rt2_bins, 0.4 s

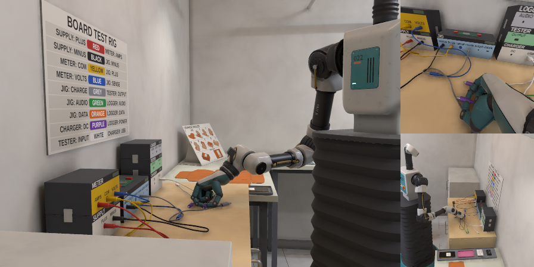R 400 -322 866, 36 37 -86, 73 -68 1, 0, tips 18 34 106, 19 55 108, 7 44 63, -10 42 56, -22 42 52. Base. Camera 892 623 1198, -45 -89 -8, -89 45 -1

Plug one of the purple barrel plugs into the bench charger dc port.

0 129 128 140 128 128 128 255 128 128 128 128 129 129 128 128 128 128 128 128 128 128 128 128 128 128
